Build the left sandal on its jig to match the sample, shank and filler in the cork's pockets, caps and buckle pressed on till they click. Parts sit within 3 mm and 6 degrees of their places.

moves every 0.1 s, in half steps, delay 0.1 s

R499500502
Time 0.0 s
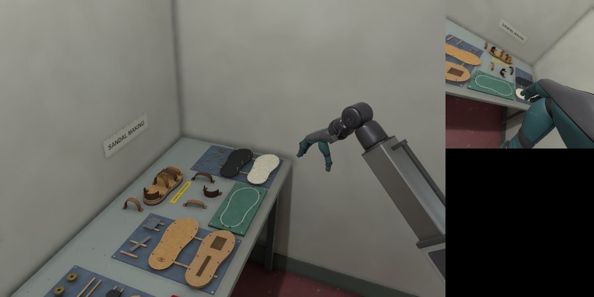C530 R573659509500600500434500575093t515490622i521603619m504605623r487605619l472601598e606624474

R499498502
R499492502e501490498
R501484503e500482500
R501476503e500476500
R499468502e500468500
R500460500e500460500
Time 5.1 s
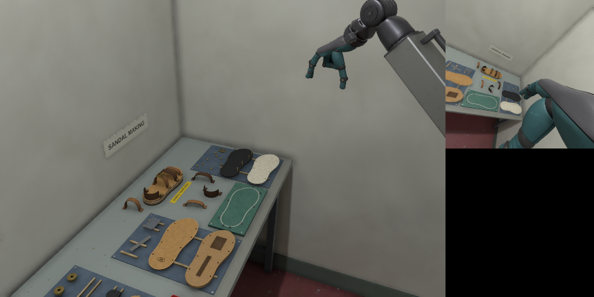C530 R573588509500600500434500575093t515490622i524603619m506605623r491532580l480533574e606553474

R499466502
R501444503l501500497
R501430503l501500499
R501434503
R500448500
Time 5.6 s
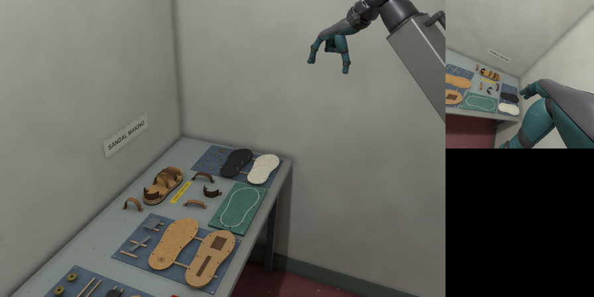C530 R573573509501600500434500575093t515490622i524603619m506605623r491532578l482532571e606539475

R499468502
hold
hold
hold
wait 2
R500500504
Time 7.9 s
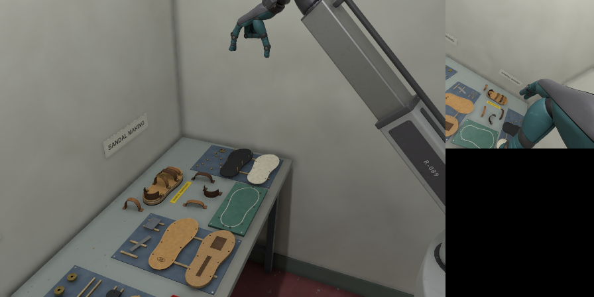C530 R509570521501600500415500552093t515490622i524603619m506605623r491532578l482532571e547535498

B547481537
B540484531
B532487525
B522491518
B512495510
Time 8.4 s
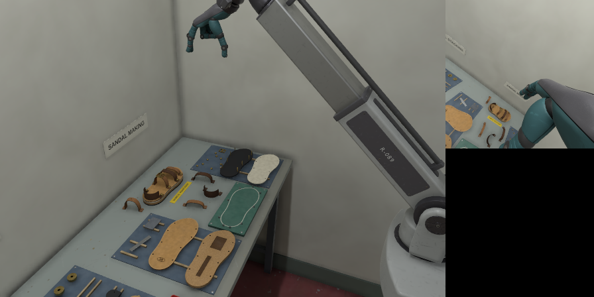C530 R484570520501600500409501542093t515490622i524603619m506605623r491532578l482532571e527535502

hold
hold
hold
hold
hold
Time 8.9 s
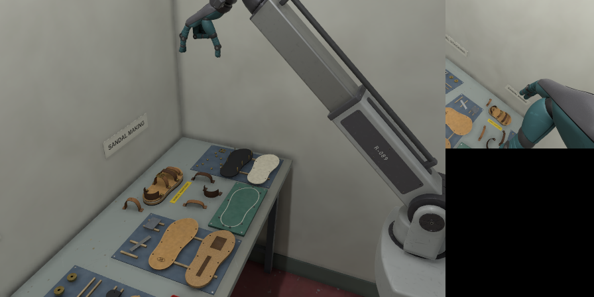C530 R481569519500600500409500540093t515490622i524603619m506605623r491532578l482532571e524535502

R504520518
R508540535
R515562552
R518578566
R521590574
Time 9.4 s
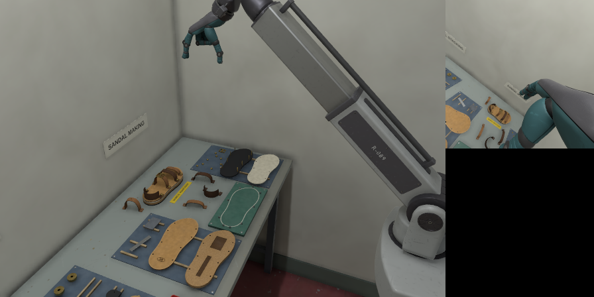C530 R483580528500600500409500540093t515490622i524603619m506605623r491532578l482532571e527547511

R522594579
R522594579
R522594579
R522596579
R522594579
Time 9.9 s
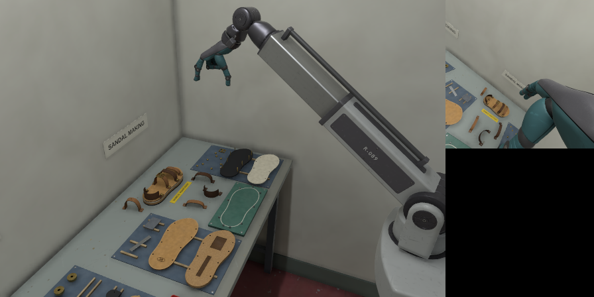C530 R490606549500600500408500540093t515490622i524603619m506605623r491532578l482532571e534571529

R522594579
R523594577
R523594577
R521594576
R522594579
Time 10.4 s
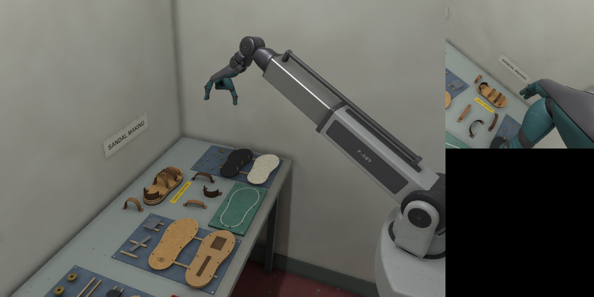C530 R497630568500600499408501540093t515490622i524603619m506605623r491532578l482532571e539589543

R522594579
R522594579
R521594576
R521594576
R523596577
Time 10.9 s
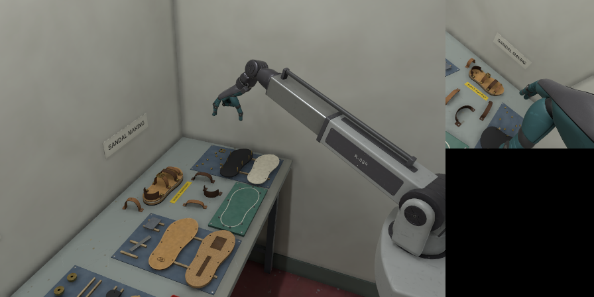C530 R504660592500600499408501540093t515490622i524603619m506605623r491532578l482532571e546616566

R521598574
R521600570
R520602565
R516604559
R514608554
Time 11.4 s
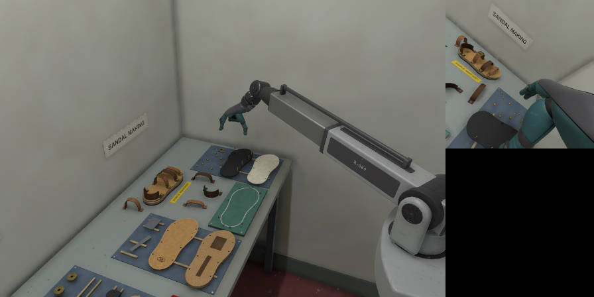C530 R511688611500600499408501540093t515490622i524603619m506605623r491532578l482532571e550641583

R513612545
R511612534
R506604524
R502582511
R501556503
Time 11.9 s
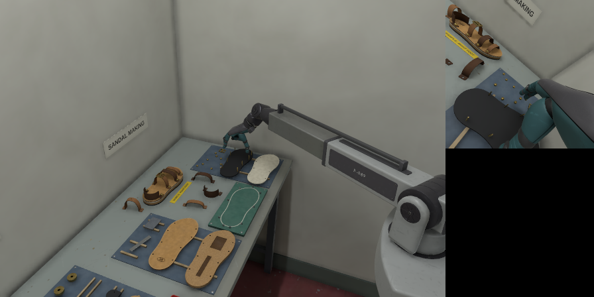C530 R514715621500600499408501540093t515490622i524603619m506605623r491532578l482532571e552662591

R500528500
hold
hold
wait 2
R499500497
R497498497
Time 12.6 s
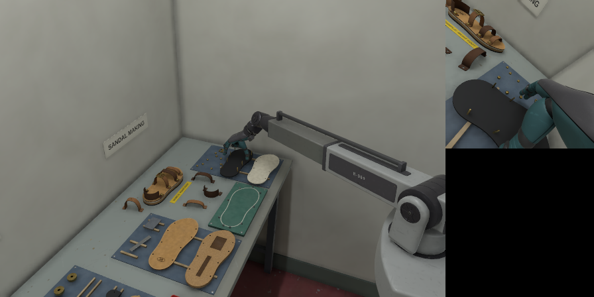C530 R514723621500600500409500540093t515490622i524603619m506605623r491532578l482532571e552669591

hold
hold
hold
R499518497
R498534495
R498538495
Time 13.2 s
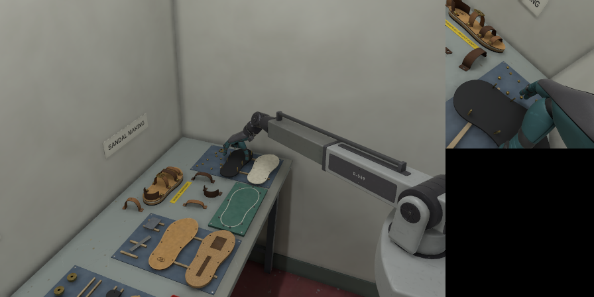C530 R514725621500600500408500540093t515490622i524603619m506605623r491532578l482532571e552672591

R499532497
R498518499
hold
hold
Rt500502500i500499500m500498500
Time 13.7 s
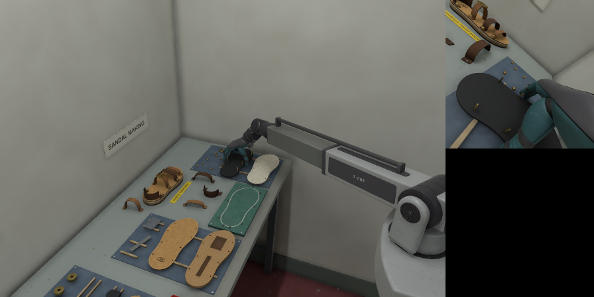C530 R514731620500600500408500540093t515490622i524603619m506605623r491532578l482532571e552676590

Rt500505500i500496501m500495500
Rt500505500
Rt500499500m500495500
Rt500498500i500497501m501500500
Ri500494502
Ri500492502m500501500
R500502500t500502500i500487502m500499500
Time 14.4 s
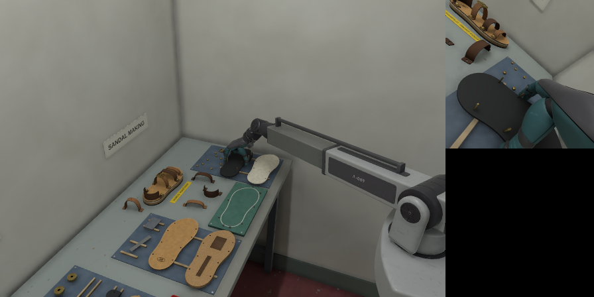C530 R513731620500600500408500540093t515491622i524597621m507602623r491532578l482532571e552676590

Rt500510502i499486502m499495501r500499498l501500498
Rt500518503i499485502m500491501r500499496l502499496
Rt501524503i499486502m500490501
Rt501522502r500499496l502499496
Ri499487501m500496500r500499496l502499496
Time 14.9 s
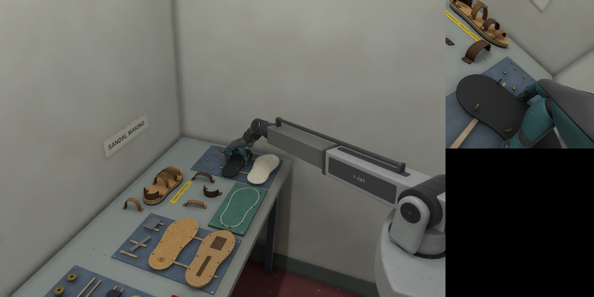C530 R514731620500600500409500540081t514496623i524590623m506594624r491531576l482531568e552676590

R498502499t502515500i499487500m500497500r500499496
Ri499487500r500499496l501500496
Rt502513500i499487500m500497500r500499496l501500497
Rt502513499i499487499m500496499r500499496l501500497
Rt502514499i499486499m500495499r500499496l501500497
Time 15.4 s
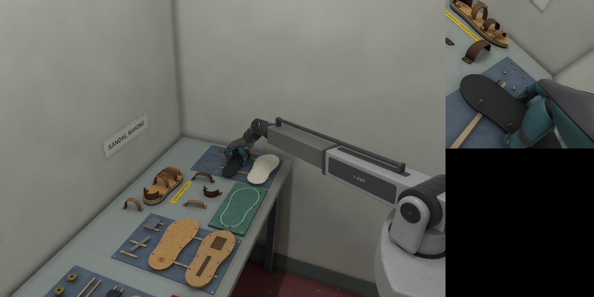C530 R514731620500600500408500540067t515504624i524584623m506589624r492529570l483530561e552676590

Rt502516498i499484499m500494499r500499496
Rt502519498i499482499m500493499r500499496
Rt502519498i498482499m500493499r500500496l500501499
R498496499
R500476500
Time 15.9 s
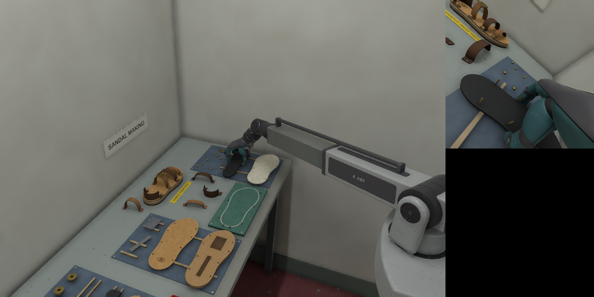C530 R514731620500600500408500540059t515507623i524579623m506582623r492528566l483530557e552676590

R500456494t502518498m500497500r500500497l500501500
R499450461
R500454425
R502468398
R502482386
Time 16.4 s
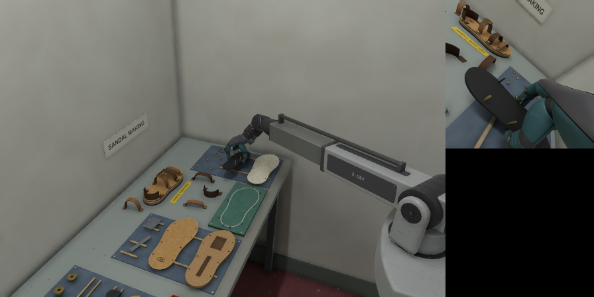C530 R514720606500600500409500540057t515509623i524579623m506582623r492528564l483531557e553666576

R501490379
R501496377
R501498377
R501500379
R501502379
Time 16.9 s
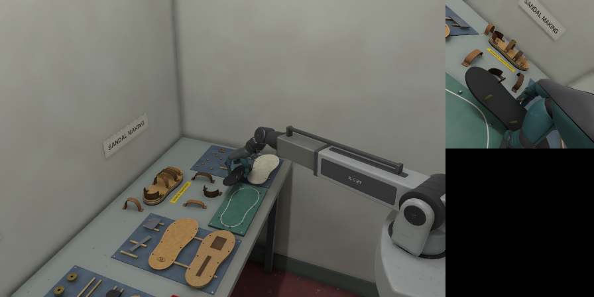C530 R513719571500600501409500541057t515509623i524579623m506582623r492528564l483531557e555665543

R502504379
R502506386
R502510398t501516498i499484498
R501514423
R501518451
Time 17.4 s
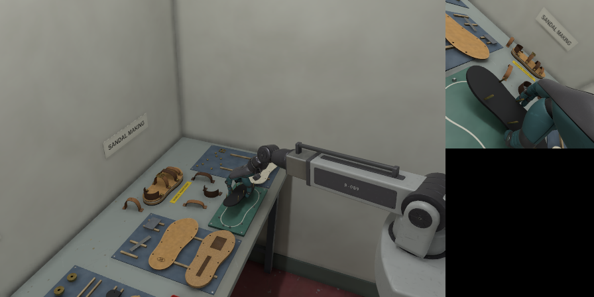C530 R513721542500600501409500541056t515509623i525579623m507582623r492528564l483531557e558667517

R500512478
hold
hold
hold
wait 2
R499502502
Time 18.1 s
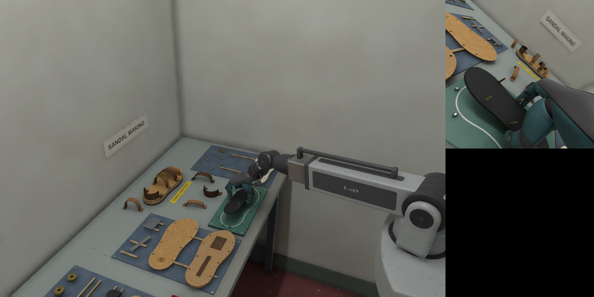C530 R513723539500600500409500540056t515509623i525579623m507581623r492528564l483531557e558668515

hold
hold
Rt503516497m499499500
hold
R497502501504500500500
R497510501515500495500
